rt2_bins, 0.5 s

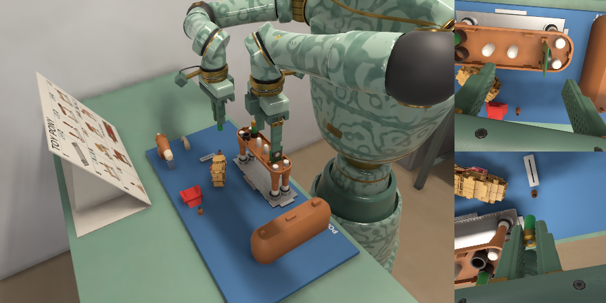R 439 -144 152, 1 0 -100, -1 -100 0, 13. L 404 36 191, -1 -1 -100, 17 99 -1, 74. Base. Camera 740 539 657, -32 -70 -64, -87 48 -8

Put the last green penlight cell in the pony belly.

0 102 183 151 128 128 128 254 149 214 108 129 126 151 83 128 128 128
